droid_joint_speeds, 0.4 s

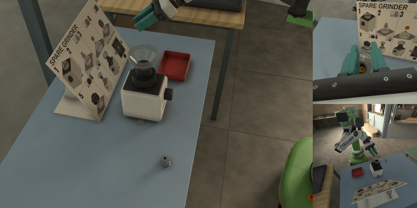R joints 14 78 -56 100 -132 81 35, 875 344 369, 65 49 -58, 59 -80 -1, 26. Torso joints 362. Camera 424 1096 981, 30 -58 -75, -89 -46 0

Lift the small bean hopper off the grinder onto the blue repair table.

[0.00, 0.01, 0.00, 0.00, 0.01, 0.01, -0.01, 0.72, 0.000]
